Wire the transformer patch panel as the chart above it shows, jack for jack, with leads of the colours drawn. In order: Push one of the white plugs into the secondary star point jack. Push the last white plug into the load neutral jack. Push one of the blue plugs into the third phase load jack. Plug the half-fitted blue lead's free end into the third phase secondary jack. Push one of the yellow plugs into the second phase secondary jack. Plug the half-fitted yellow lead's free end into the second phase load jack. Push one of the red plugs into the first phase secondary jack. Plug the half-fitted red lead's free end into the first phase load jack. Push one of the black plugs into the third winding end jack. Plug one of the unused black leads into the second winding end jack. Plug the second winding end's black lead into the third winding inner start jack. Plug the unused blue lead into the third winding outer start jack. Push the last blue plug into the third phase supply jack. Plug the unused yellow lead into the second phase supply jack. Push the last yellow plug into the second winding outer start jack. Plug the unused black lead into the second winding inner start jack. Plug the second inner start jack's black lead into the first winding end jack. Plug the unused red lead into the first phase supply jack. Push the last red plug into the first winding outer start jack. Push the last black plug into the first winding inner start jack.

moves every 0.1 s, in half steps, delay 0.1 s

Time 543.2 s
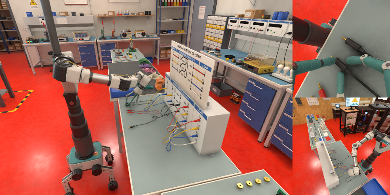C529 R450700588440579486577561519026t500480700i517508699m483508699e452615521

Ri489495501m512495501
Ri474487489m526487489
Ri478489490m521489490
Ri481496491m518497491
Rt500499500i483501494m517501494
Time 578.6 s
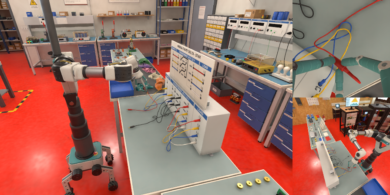C529 R492657579537592512455506589015t500480700i510501696m489502696e460579480

R564456543443394457500e500446543
R569462544440398458500e498450549
R578466544442404461500e497454547
R581476541447418466500
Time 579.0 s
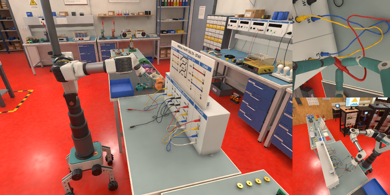C529 R504649586552584513420543542015t500480700i510501696m489502696e460570487

R582484537455434472500
R575492531466454481500
R568500525477468486500
R559504519486480490500
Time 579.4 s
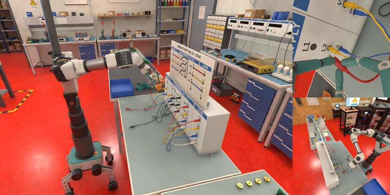C529 R518646592560579514421561494015t500480700i510501696m489502696e459565495

R548506514
R531504510
R515502506
hold
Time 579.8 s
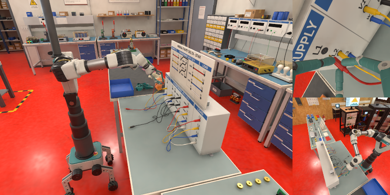C529 R527647594562577514424563483015t500480700i510501696m489502696e460566499

hold
hold
R502496500500500502500
R506494501
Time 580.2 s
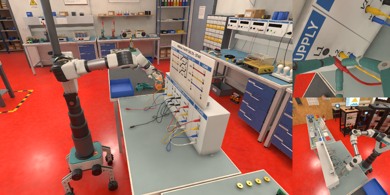C529 R528648595562577514424563484015t500480700i510501696m489502696e460567499

R510492502497500503500
R511494505
R511496505
R511496505500500500500
